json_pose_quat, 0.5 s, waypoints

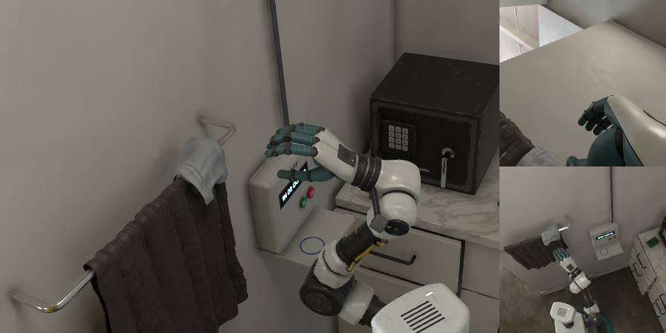R 397 -82 1590, 92 36 -17, 8 25 96, 47, tips 15 16 124, 21 78 125, 4 78 125, -12 78 122, -28 81 109. Camera -187 652 2286, 54 -60 -60, -80 -58 -13
{"arm": {"position": [0.397, -0.082, 1.590], "rotation": [0.416, 0.364, 0.673, 0.492], "gripper": 0.047, "thumb": [0.015, 0.016, 0.124], "index": [0.021, 0.078, 0.125], "middle": [0.004, 0.078, 0.125], "ring": [-0.012, 0.078, 0.122], "little": [-0.028, 0.081, 0.109]}}

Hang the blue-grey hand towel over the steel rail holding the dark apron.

{"done": true}
